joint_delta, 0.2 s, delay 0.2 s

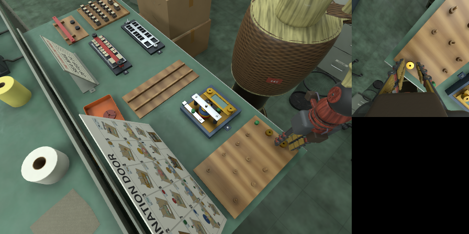R joints -3 15 42 100 -1 23 -5, 498 24 38, -1 -1 -100, 15 -99 0, 35. Torso joints 310. Base. Camera 784 -268 635, -44 -15 -88, -24 97 -4

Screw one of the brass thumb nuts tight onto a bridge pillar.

R499514505491499491502465 B500500500
